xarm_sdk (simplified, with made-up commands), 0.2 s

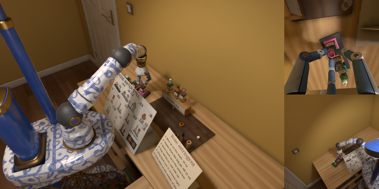R 498 379 112, 1 -1 -100, -94 33 -1, 26, tips 0 -21 147, 18 11 147, -18 10 147. Base. Camera 217 -645 978, 19 71 -68, 96 -29 -4
arm.set_servo_cartesian([497.6, 379.4, 111.9, -179.5, -0.3, -109.3])
arm.set_gripper_position(156)
arm.move_thumb(0.0, -21.2, 146.7)
arm.move_index(18.2, 10.7, 146.8)
arm.move_middle(-18.1, 10.4, 146.8)
base.move(0.0, 0.0, 0.0)

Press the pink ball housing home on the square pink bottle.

arm.set_servo_cartesian([497.7, 379.4, 108.3, -179.5, -0.2, -109.3])
arm.move_thumb(0.0, -21.4, 146.7)
arm.move_index(18.2, 10.9, 146.7)
arm.move_middle(-18.0, 11.0, 146.8)
base.move(0.0, 0.1, 0.0)
